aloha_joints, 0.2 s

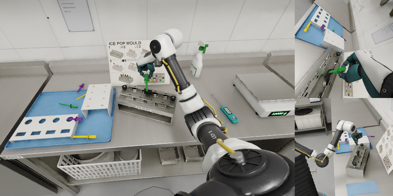R joints 37 34 102 50 -99 -26, 535 -365 1149, 11 -14 -98, 80 60 0, 5, tips 16 31 125, 16 58 125, 6 44 68, -10 42 60, -22 41 55. Torso joints 456. Base. Head -34 45. Camera 58 -51 1562, 59 -40 -70, -56 -83 0
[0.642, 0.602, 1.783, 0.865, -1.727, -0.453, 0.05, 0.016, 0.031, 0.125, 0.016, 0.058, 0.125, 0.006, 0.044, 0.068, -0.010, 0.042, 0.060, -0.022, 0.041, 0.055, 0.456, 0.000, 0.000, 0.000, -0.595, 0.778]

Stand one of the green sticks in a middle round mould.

[0.792, 0.557, 1.527, 0.881, -1.751, -0.530, 0.00, 0.015, 0.036, 0.123, 0.016, 0.053, 0.124, 0.006, 0.043, 0.068, -0.010, 0.041, 0.060, -0.021, 0.041, 0.055, 0.456, 0.000, 0.000, 0.000, -0.595, 0.778]
